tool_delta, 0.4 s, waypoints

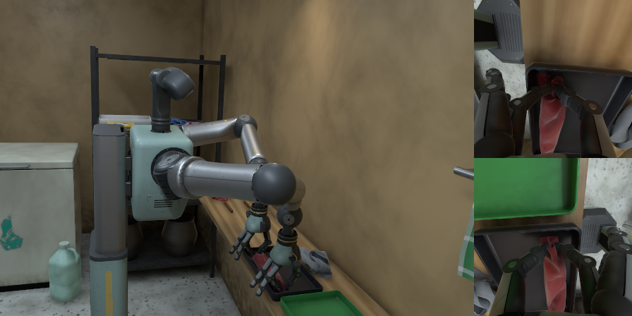R 182 660 1122, 0 100 0, -95 0 -31, 2, tips 0 -13 144, 23 88 140, 0 7 145, -23 91 138. L 110 661 1346, 1 100 -1, 95 -1 30, 1, tips 0 12 144, 23 -87 141, 0 -7 145, -23 -80 144. Base. Camera 691, 1 23 97, 100 -6 0

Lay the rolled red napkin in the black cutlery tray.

R500500500500500500512t500496501i500514490m500508501r500509493 L500501500500500500515t500505500i500486489m500491502r500478486 B500500500
